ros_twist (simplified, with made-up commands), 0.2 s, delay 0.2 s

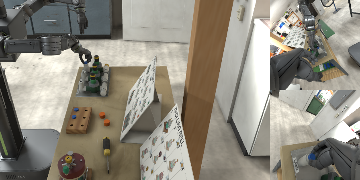R 482 72 84, 0 0 -100, 82 58 0, 16, tips 13 25 104, 20 54 105, 5 52 105, -9 36 47, -18 35 42. L 443 281 203, 1 0 -100, -26 97 0, 31, tips 13 -17 105, 20 -61 105, 6 -61 105, -9 -34 55, -18 -32 50. Base. Camera 745 -1588 995, 3 82 -56, 100 -3 1

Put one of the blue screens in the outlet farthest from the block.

right_twist: {linear: {x: 0.000, y: 0.000, z: 0.005}, angular: {x: 0.00, y: 0.00, z: 0.02}}
right_gripper: {position: 0.016}
right_thumb: {thumb_x: 0.000, thumb_y: -0.056, thumb_z: 0.015}
right_index: {index_x: 0.004, index_y: 0.030, index_z: 0.009}
right_middle: {middle_x: -0.001, middle_y: 0.024, middle_z: 0.010}
right_ring: {ring_x: 0.000, ring_y: 0.000, ring_z: 0.000}
right_little: {little_x: 0.000, little_y: 0.000, little_z: 0.000}
left_twist: {linear: {x: 0.000, y: 0.000, z: 0.000}, angular: {x: 0.00, y: 0.00, z: 0.00}}
left_gripper: {position: 0.031}
left_thumb: {thumb_x: 0.000, thumb_y: 0.000, thumb_z: 0.000}
left_index: {index_x: 0.000, index_y: 0.000, index_z: 0.000}
left_middle: {middle_x: 0.000, middle_y: 0.000, middle_z: 0.000}
left_ring: {ring_x: 0.000, ring_y: 0.000, ring_z: 0.000}
left_little: {little_x: 0.000, little_y: 0.000, little_z: 0.000}
cmd_vel: {linear: {x: 0.000, y: 0.000}, angular: {z: 0.00}}
